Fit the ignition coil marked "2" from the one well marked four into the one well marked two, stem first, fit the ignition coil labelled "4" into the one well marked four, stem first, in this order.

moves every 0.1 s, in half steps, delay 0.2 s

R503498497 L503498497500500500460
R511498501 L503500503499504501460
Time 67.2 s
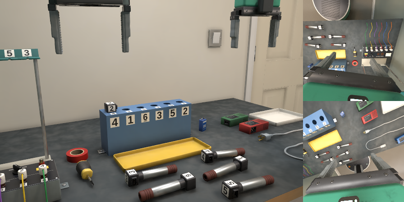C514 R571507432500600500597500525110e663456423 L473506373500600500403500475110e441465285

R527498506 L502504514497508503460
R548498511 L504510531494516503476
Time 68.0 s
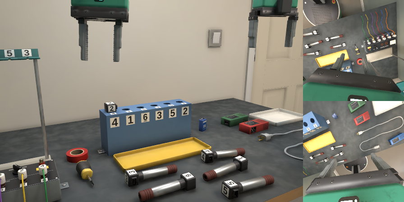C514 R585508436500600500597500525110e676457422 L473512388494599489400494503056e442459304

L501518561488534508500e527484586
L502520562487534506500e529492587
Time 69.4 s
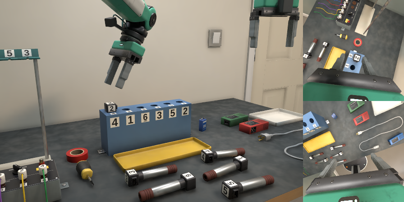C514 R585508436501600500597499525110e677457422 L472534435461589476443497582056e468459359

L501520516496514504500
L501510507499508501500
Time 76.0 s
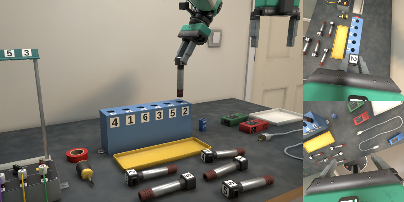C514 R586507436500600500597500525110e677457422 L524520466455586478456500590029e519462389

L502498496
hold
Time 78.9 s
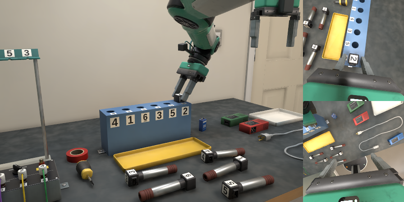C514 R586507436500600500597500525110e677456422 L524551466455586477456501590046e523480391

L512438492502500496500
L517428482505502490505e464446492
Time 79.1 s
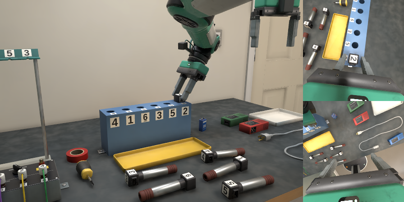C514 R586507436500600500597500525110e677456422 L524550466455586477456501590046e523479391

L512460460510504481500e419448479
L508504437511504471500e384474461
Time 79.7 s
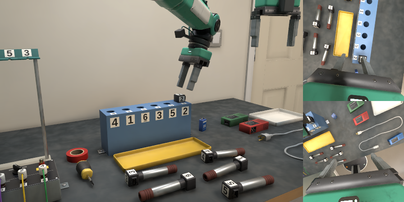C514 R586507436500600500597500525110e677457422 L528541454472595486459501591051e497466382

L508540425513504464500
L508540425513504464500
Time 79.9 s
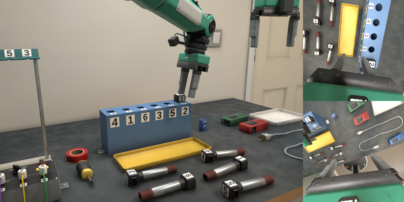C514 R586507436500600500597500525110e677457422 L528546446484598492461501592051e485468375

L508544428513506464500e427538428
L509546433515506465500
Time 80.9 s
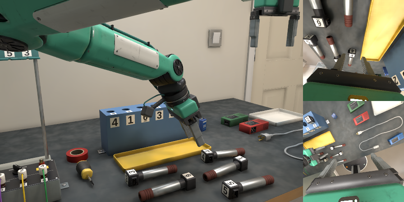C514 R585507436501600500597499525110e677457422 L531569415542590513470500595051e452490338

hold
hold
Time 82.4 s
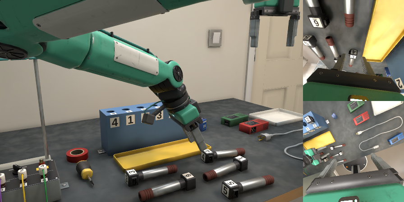C514 R585507436501600500597499525110e677457422 L533573415545588514470500595051e453492338

L528540504
L518526502
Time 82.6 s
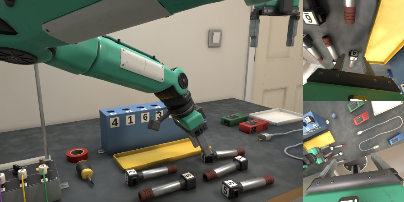C514 R585507436501600500597499525110e677457422 L537577416545588514469500595051e455494341

L507512502
hold
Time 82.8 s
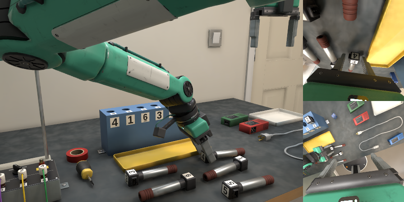C514 R586507436501600500597499525110e677457422 L540582417545588514469500595051e457496344

hold
L503498497501500499460
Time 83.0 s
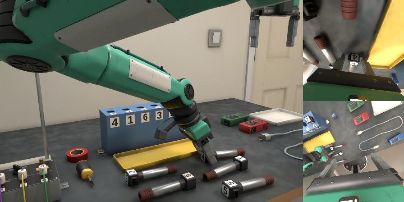C514 R586507436501600500597499525110e677457422 L540583417544588515469500595051e458497345

L503498497501500499460
L501498499500500500461
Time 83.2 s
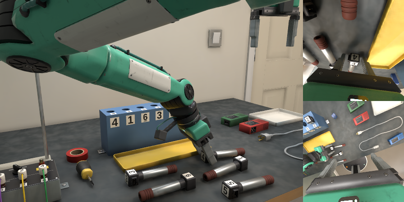C514 R586507436501600500597499525110e677457422 L540583417545588515469500595049e458497345

hold
hold
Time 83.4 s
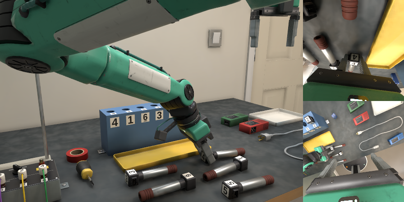C514 R586507436501600500597499525110e677457422 L540583417545588515469500595034e458497344

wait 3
L499498499
hold
hold
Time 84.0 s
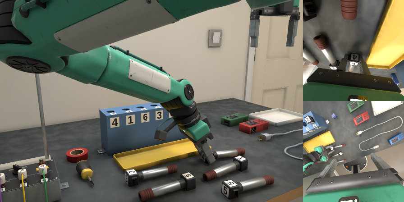C514 R586507436501600500597499525110e677457422 L540583417545588515469500595034e458497345

hold
L501482499
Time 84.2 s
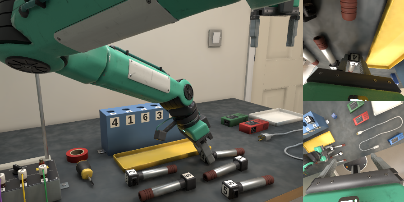C514 R586507436501600500597499525110e677457422 L540583417545588515469500595034e458497344

L499462499
L490436501498500507500
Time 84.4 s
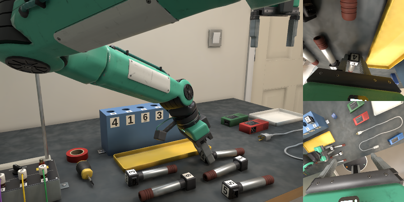C514 R586507436501600500597499525110e677457422 L540583417545588515469500595034e458497344

L477420502496502514500e494446508
L461416505496504522500
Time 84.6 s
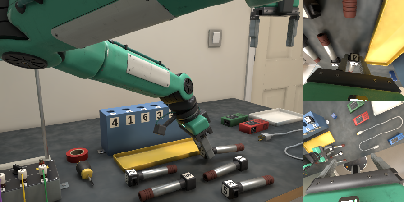C514 R585507436501600500597499525110e677457422 L539578417544589514469500595034e457496344

L450424507496504531500
L443428508494504535500
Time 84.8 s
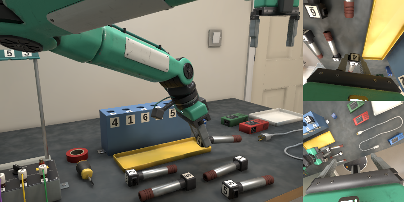C514 R585507436501600500597499525110e677457422 L536569417538592513470499595034e456490344

L442428507493506534500
L442428507493506534500
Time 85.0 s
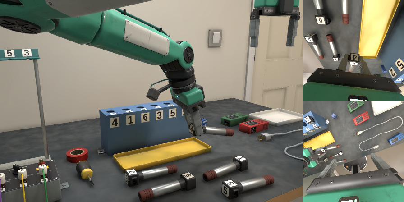C514 R586507436501600500597499525110e677457422 L530561418526596511472497596034e455483345

L443428508494506535500e512440516
L441428510494506535500
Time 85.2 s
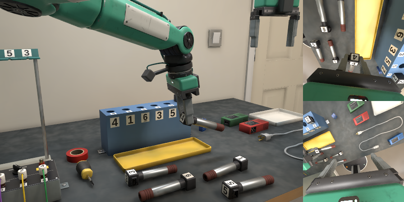C514 R585507436501600500597499525110e677457422 L523554419514599508474496597034e456477346

L441430510494504535500
L441434510494504535500
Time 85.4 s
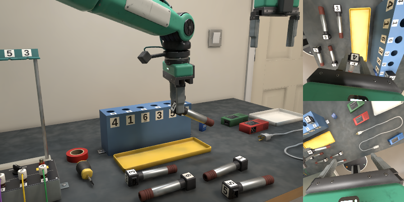C514 R585507436501600500597499525110e677457422 L517546420501600505477495597034e457471347

L443440511492506536500
L443444514492506536500
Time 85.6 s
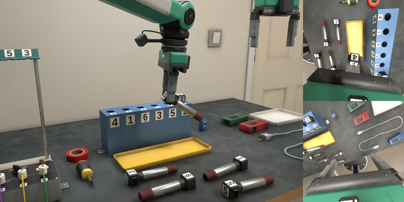C514 R586507436500600500597499525110e677457422 L510539422488599503479494598034e458465348

L444450515494506535500
L443456514494504535500e524468524
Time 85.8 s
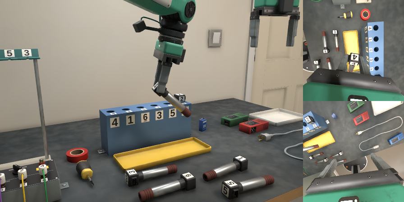C514 R585507436501600500597499525110e677457422 L503533423474597501482494598034e460461350

L444458515494504535500e526470525
L445464517494506535500e526478525
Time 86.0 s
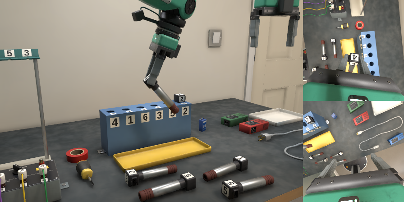C514 R586507436501600500597499525110e677457422 L497528425462593499485494599034e462457352

L447470518494506535500e526480523
L446476521494506535500
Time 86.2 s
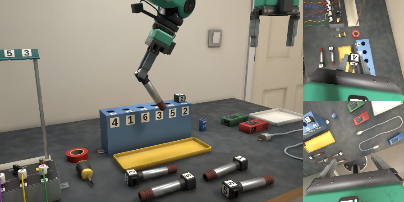C514 R586507436501600500597499525110e677457422 L491524427450587498487495599034e464454354

L448478523495506537500
L446484521494506538500
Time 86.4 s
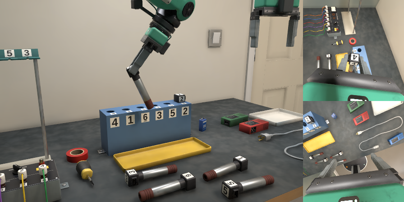C514 R586507436501600500597499525110e677457422 L485522429439580497490496599034e467451356

L451488523494506535500
L456492520494504532500
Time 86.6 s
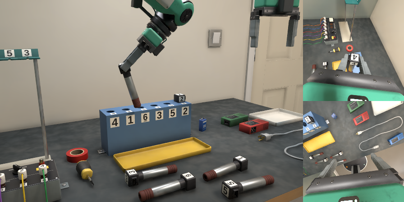C514 R586507436501600500597499525110e677457422 L479520432429570497493496600034e469450358

L462494518494504527500
L475496511496504520500
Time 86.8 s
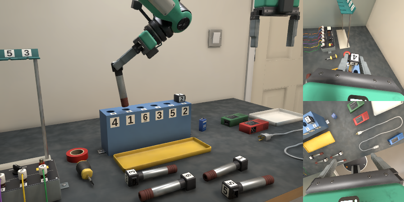C514 R586507436501600500597499525110e677457422 L473519435420561497495498600034e472450361

L486496505498502513500
L494494503
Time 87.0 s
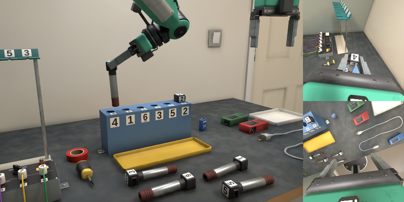C514 R586507436501600500597499525110e677457422 L469519437415553497496500600034e474451363

L500496500
hold
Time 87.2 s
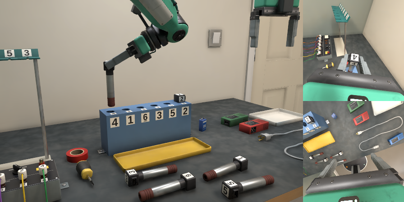C514 R586507436501600500597499525110e677457422 L468519437413550497497500600034e475451364

hold
hold
hold
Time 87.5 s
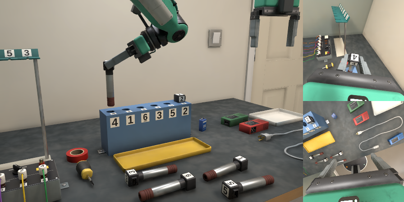C514 R586507436501600500597499525110e677457422 L468519438413550497497500600034e475451364

hold
L502496496
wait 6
L500506497
L499518499499500501500
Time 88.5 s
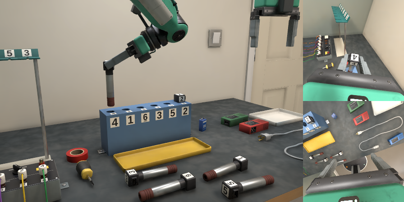C514 R586507436501600500597499525110e677457422 L468519437413550497497500600034e475451364

L499522499
L500524497e508514512
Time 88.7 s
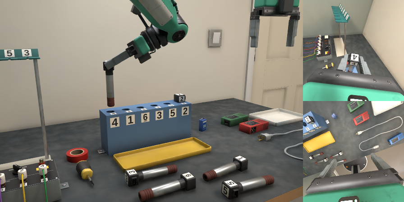C514 R586507436500600500597499525110e677457422 L468520437413550497497500600034e475451364

L502532496e509518513
L503542497e509530516
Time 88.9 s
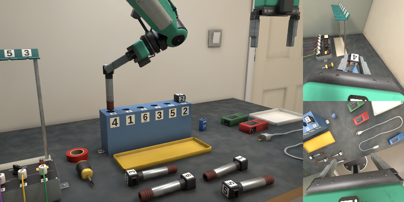C514 R586507436501600500597499525110e677457422 L468523438413550497497501600034e475453365

L501558499e510538518
L501568499
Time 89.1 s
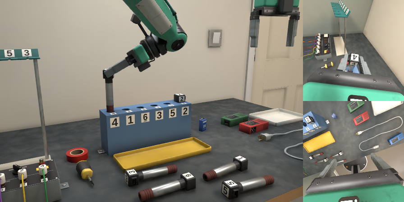C514 R586507436501600500597499525110e677457422 L467526437413550497497501600034e476454366

L503572497
L503564497
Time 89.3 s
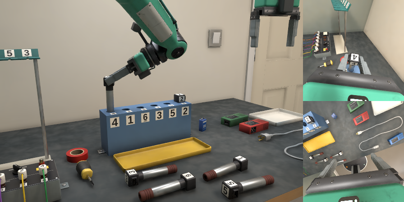C514 R586507436500600500597499525110e677457422 L467533438413550497497501600034e476458368

L502548496
L500534497
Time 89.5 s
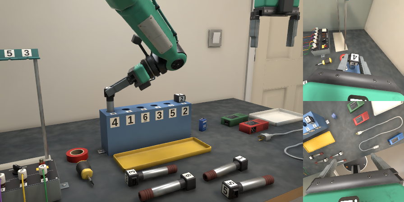C514 R586507436501600500597499525110e677457422 L468541438413550497497501600034e478463369

L501524499
L501516499
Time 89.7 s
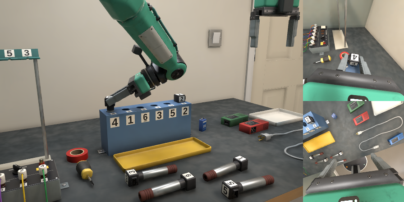C514 R585507436501600500597499525110e677457422 L468547437413550497496501600034e478467370

hold
L503502497
